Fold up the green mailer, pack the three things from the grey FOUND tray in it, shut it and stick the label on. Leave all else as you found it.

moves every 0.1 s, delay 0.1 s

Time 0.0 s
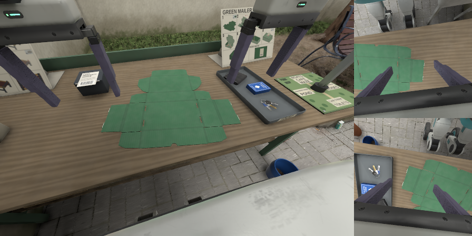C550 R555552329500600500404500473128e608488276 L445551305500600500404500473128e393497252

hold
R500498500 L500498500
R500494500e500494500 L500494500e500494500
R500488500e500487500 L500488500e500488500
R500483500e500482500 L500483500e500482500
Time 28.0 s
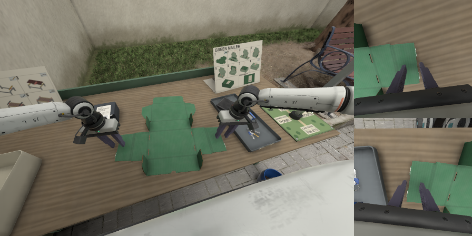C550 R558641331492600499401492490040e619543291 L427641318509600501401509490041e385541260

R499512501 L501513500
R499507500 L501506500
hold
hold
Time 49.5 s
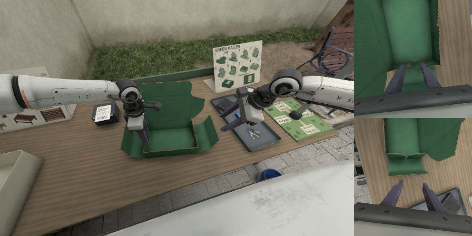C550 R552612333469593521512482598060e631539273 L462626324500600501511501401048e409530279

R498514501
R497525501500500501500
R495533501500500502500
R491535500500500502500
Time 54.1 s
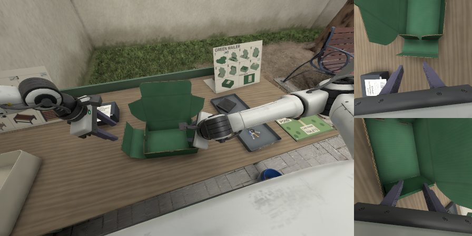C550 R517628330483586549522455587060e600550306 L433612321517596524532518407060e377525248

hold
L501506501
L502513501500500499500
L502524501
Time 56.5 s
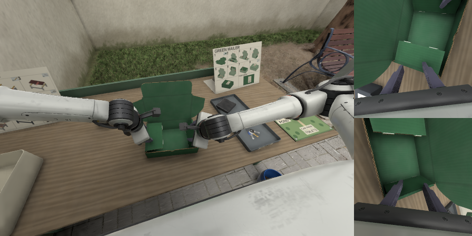C550 R517628331483585550522454586060e600551307 L465622324502595530549526417060e403525275

hold
L498504500
R501503499
L498505500
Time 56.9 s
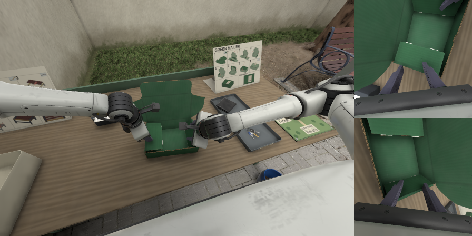C550 R517628331484585550522454586060e600551306 L465622325503595530550524417060e402525274

L498505500501500500497
hold
R503504499497499499500 L499505499500499499500
R506504499493497499500 L503504499500496497510
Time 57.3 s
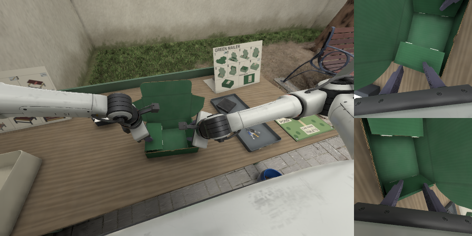C550 R517628331483586549522455587060e600550306 L465622325504595530551524418057e402526274

R508506499492496499500 L506505499500493496503
R508511500497497499500 L510508501500489497500
R507515500500498499500 L508511502501488501500
L505514503505491504500
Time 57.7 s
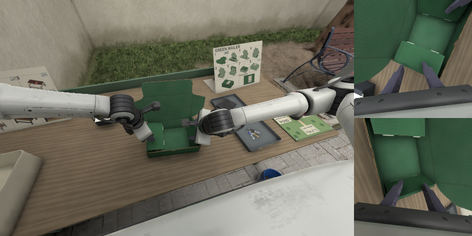C550 R519628333482587547518456588061e603549305 L467623325501595531563523426059e405527276

L504517503507496505500
L503519503508501505500
L502521503507503504500
L501523503506503503500
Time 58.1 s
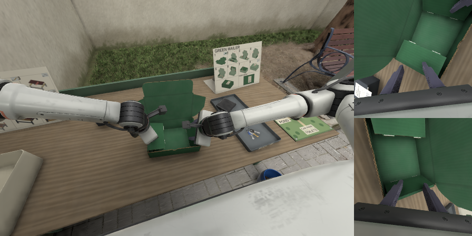C550 R519628333482586548518455587062e603550306 L467622325494592540561535429057e408526279

L500524504504502502500
hold
hold
hold
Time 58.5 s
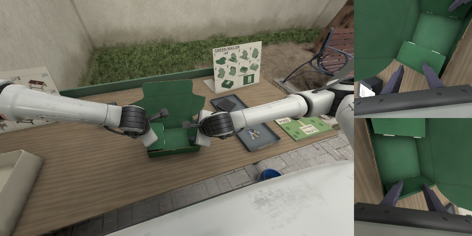C550 R519628333482586548518455587062e603550306 L467622325493591542558538428057e409526279

R504513497495500499500
hold
L500523504501500500500
R503513497 L500521504501501499500
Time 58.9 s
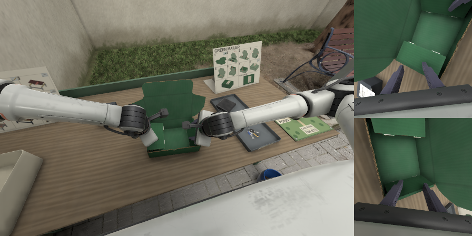C550 R519628333482586548518454587062e603550306 L468622325494591541558537428057e409526279

L499516503500503496500
L499510502498505494500
L499505501496506493500
R503513497 L499502500496504493500
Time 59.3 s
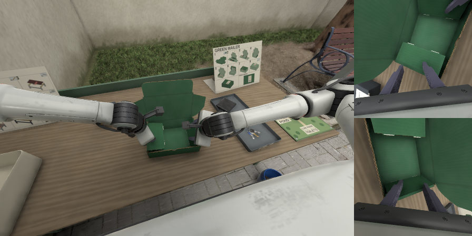C550 R519628332482586548518455587061e603550305 L468622325504593537556529422059e403526274

L503499500497502493500
R503513497 L511497502499500493500
L513498503500499494500
L506501503500499497500
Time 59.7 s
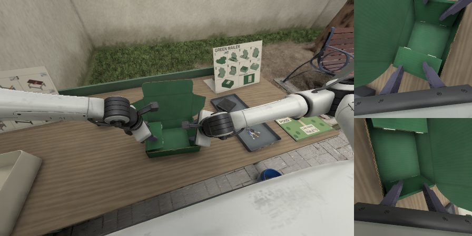C550 R519628332482586548518455587061e603550305 L471621325513593535558521421060e400527273

L500502502
hold
hold
R504513497 L501502501
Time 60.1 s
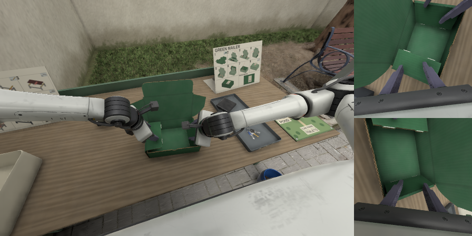C550 R519628332482586548518455587061e603550305 L471621325514593535559521422060e400527273

hold
L501503502501499501500
L503505503502497503500
L504509504504494505500
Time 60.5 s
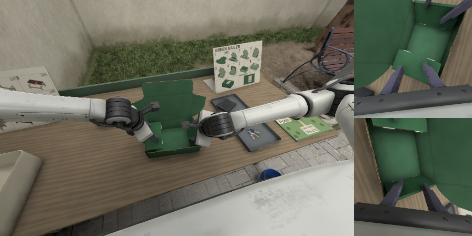C550 R519628332482586548518455587061e603550305 L472622325511592536560523423060e402528274

L501512504507492506500e520502512
L497513503509493507500e519505511
L495511503509496508500
L495510501508500508500
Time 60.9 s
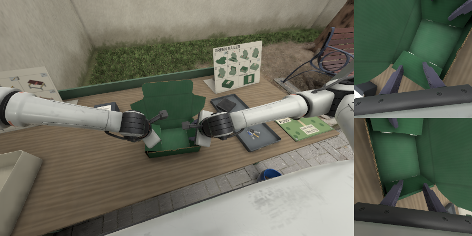C550 R519628332482586548518455587061e603550305 L471626326498588548563538433060e409530279

L494510500505505506500
L495510500502508504500
R502513497 L494509499500506503500
L493508499499503502500
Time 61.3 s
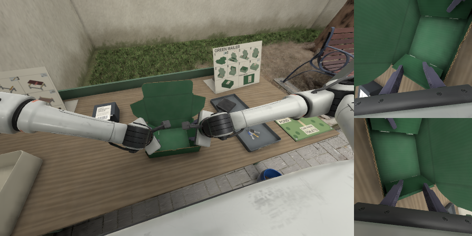C550 R518628332482586548518455587061e602550305 L471629326498584554554546430060e410532279

hold
hold
R503513497495499500500 L493506500500498502503
R503513498495498501500 L493504500502498502510
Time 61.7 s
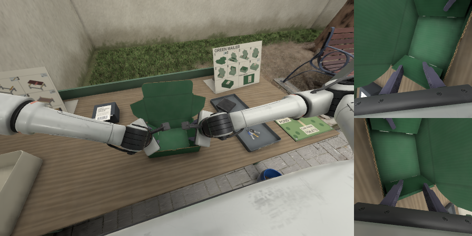C550 R518628332482586548518455587061e603550305 L471629326498583555553548430060e410532279

R504513499494497502500 L495502500505497503500
R506513500493496503500 L496501500507498504515
R508512501490496502500 L497502501503504507500
R509511501487497500500 L496503501496509509500
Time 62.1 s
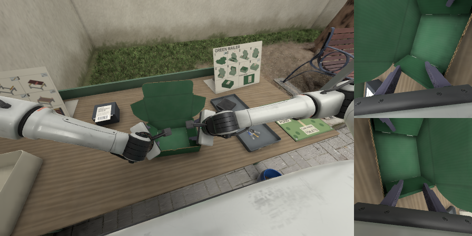C550 R519628332476587543515459590060e608548302 L470628326494579562549556434075e412533280

R508510500485498497500 L495504501493511510500e509483502
R509510501485498495500 L495504500492511511500e509483502
R512511501489499496500 L493503500494506509500e508489502
R516512502 L490502499497502506500
